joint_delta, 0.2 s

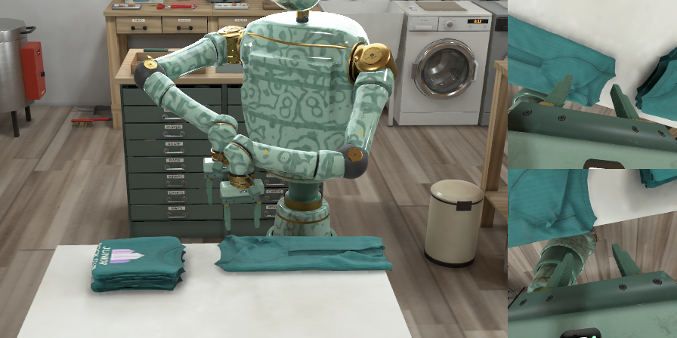R joints 87 23 -114 112 96 -81 80, 353 -74 916, 0 0 -100, 60 -80 0, 67. L joints 52 13 -61 86 92 -126 -35, 451 55 911, -1 1 -100, 67 -74 -1, 67. Torso joints 406. Base. Camera 1927 1010 1803, -78 -49 -38, -53 85 1

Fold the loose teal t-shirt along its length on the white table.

R488471502465501504513500 L502472505448460531415500 B500500500
